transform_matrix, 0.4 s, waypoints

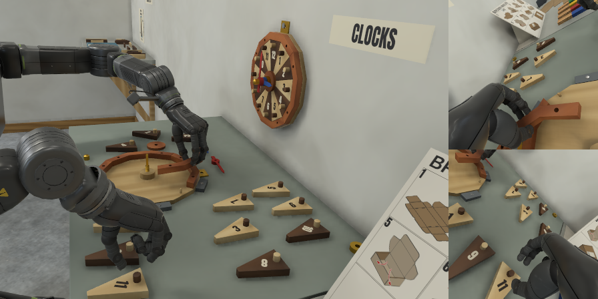R 334 -468 66, 0 0 -100, 98 22 0, 31, tips 15 24 124, 24 69 125, 7 69 125, -10 40 66, -22 39 59. L 526 -129 64, 9 -14 -99, -52 84 -16, 15, tips 15 -31 125, 24 -61 125, 6 -61 126, -10 -42 56, -22 -41 51. Base. Camera 276 -943 455, 36 85 -39, 93 -36 5
right matrix: -0.219 0.976 -0.001 0.334 0.976 0.219 -0.001 -0.468 0.000 -0.001 -1.000 0.066; gripper: 0.031; thumb: 0.015 0.024 0.124; index: 0.024 0.069 0.125; middle: 0.007 0.069 0.125; ring: -0.010 0.040 0.066; little: -0.022 0.039 0.059
left matrix: -0.848 -0.522 0.090 0.526 -0.529 0.837 -0.137 -0.129 -0.003 -0.164 -0.986 0.064; gripper: 0.015; thumb: 0.015 -0.031 0.125; index: 0.024 -0.061 0.125; middle: 0.006 -0.061 0.126; ring: -0.010 -0.042 0.056; little: -0.022 -0.041 0.051
base: 0.000 0.000 0.000

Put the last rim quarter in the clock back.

right matrix: -0.219 0.976 -0.001 0.334 0.976 0.219 -0.001 -0.468 -0.001 -0.001 -1.000 0.066; little: -0.021 0.039 0.060
left matrix: -0.995 -0.097 0.012 0.439 -0.098 0.981 -0.166 -0.212 0.004 -0.167 -0.986 0.064; gripper: 0.000; thumb: 0.016 -0.045 0.121; index: 0.023 -0.054 0.123; middle: 0.005 -0.054 0.123; ring: -0.010 -0.042 0.057; little: -0.021 -0.041 0.051
